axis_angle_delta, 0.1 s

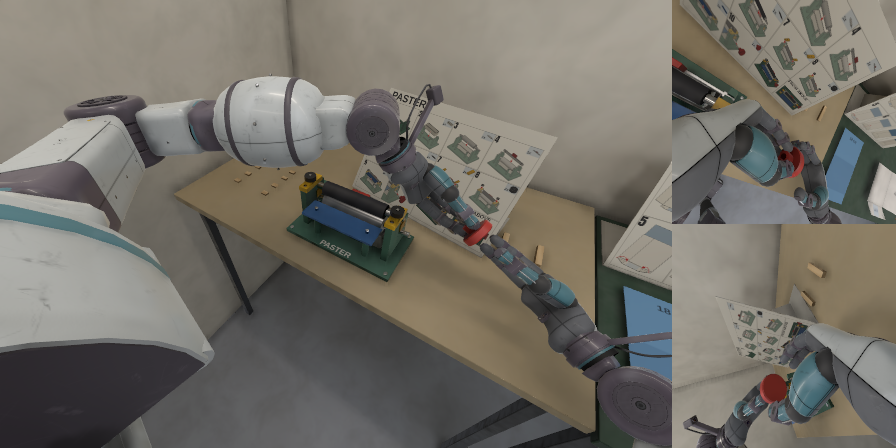R 639 91 956, -9 93 36, 74 30 -60, 73, tips 21 11 153, 34 105 155, 9 105 154. L 633 163 985, 8 -93 -37, -47 -36 81, 14, tips 21 -40 153, 34 -74 154, 9 -74 155. Base. Head 47 45. Camera 205 59 1348, 48 52 -71, 73 -69 0

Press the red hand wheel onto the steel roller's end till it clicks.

right position: -0.3 1.8 0.8; rotation: 0.53 0.25 0.81 0.4; gripper: 7.4; thumb: 0.0 0.0 0.0; index: 0.0 0.0 0.0; middle: 0.0 0.0 0.0
left position: 0.0 0.0 0.0; gripper: 0.0; thumb: -0.1 -0.9 -0.2; index: -0.1 0.4 -0.1; middle: 0.0 0.6 -0.2
base: 0.0 0.0 0.0
